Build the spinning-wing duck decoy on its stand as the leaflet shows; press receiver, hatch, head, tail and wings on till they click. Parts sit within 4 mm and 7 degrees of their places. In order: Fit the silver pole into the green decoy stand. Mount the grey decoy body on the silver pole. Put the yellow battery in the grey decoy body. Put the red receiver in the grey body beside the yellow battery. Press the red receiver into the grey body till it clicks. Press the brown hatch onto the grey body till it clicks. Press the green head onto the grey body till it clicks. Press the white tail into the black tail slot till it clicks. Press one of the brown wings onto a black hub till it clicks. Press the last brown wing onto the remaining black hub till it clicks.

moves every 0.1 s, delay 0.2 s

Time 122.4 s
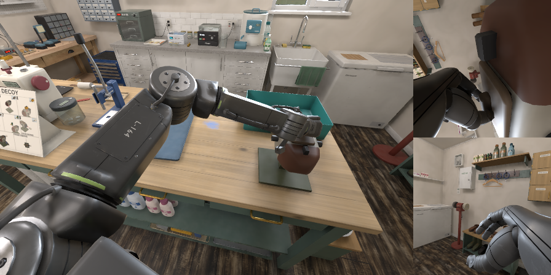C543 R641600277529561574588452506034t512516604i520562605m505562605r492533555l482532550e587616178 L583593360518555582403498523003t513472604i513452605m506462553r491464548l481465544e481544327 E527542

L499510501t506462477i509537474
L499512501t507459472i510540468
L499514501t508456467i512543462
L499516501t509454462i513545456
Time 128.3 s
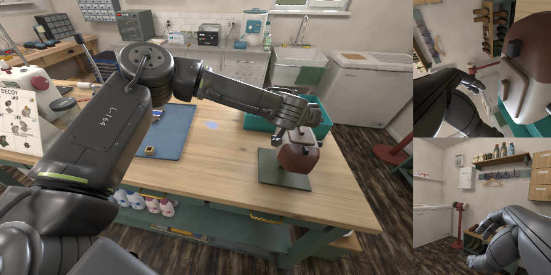C543 R641600278529561574588452506034t512516604i520562605m505562605r492533555l482532550e587615178 L566580356509558581401497513067t513502604i520423606m505422605r492466556l482467550e464534328 E527542

L413517523495481501500t501475499i499509501m500512499r500500498l500500498
L413517523496480501500t500498500i500502500m500502500r501500500l501500500
L412517522496479501500t500506499i500499500m500497500r500500501
L412517522496478500500r500500501l500500501e441512489
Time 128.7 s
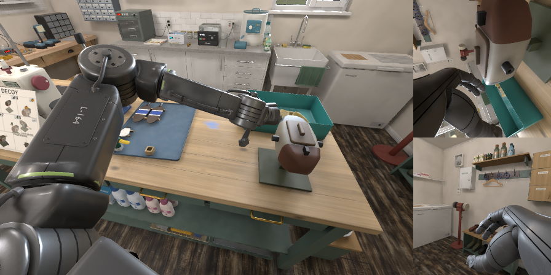C543 R641600277529561574588452506034t512516604i520562605m505562605r492533555l482532550e587615177 L540586364494562578400497494046t513487605i519427606m505429605r492466555l482467549e445536329 E527542

L412518522497477500500e443513486
L412517521497477500500e444513482
L412518520498476500500e447516480
L412518520498475500500e450519478
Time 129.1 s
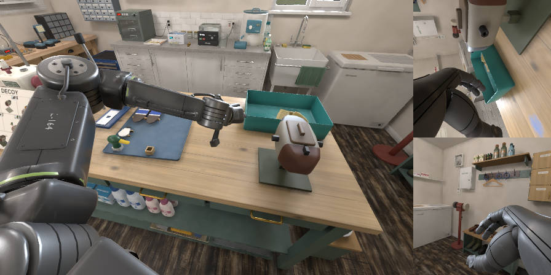C543 R641600277529561574588452506034t512516604i520562605m505562605r492533555l482532550e587616177 L513592370477565573404496473061t513498604i520424606m505424605r492466556l482467550e427540325 E527542

L412518519499475499500e454519476
L411519519500474499500e456518474
L411519518500474500500
L412519517500474500500
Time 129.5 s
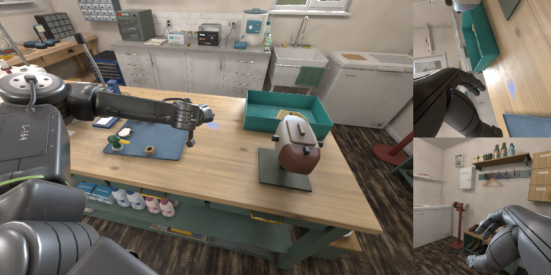C543 R641600278529561574588452506034t512516604i520562605m505562605r492533555l482532550e587615177 L486597377460567563414496449062t513498604i520424606m505424605r492466556l482467550e411546318 E527542

L412519516501473500500
L412520515501473501500
L412521514502472502500
L412521514502472502500
